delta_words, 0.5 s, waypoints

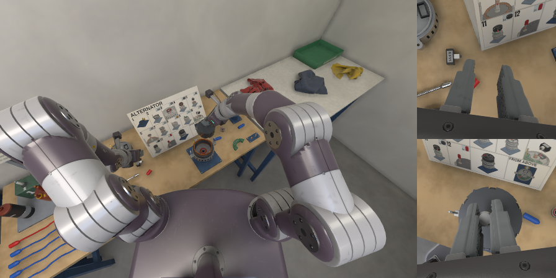R -10 566 451, -49 82 30, 52 0 86, 15. L -336 654 328, -4 83 55, 100 0 6, 29. Base. Head 0 58. Camera 876, 0 85 53, 100 0 0

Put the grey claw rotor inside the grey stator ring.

R left 17 down 62 near 25 ccw 4 close 14 L right 0 tipaway 0 B500500500
